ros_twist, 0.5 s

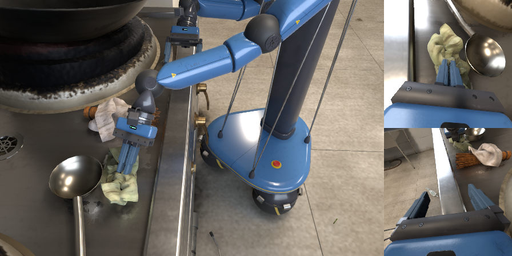R 404 -148 838, 66 56 -50, 65 -76 0, 94. L 775 56 782, 67 30 -68, 48 -87 9, 8. Camera 944 500 1379, -47 -52 -71, -74 67 0

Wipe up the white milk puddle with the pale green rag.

right_twist: {linear: {x: 0.000, y: 0.000, z: 0.000}, angular: {x: 0.00, y: 0.00, z: 0.00}}
right_gripper: {position: 0.094}
left_twist: {linear: {x: 0.041, y: 0.060, z: -0.001}, angular: {x: 0.00, y: 0.01, z: -0.16}}
left_gripper: {position: 0.005}
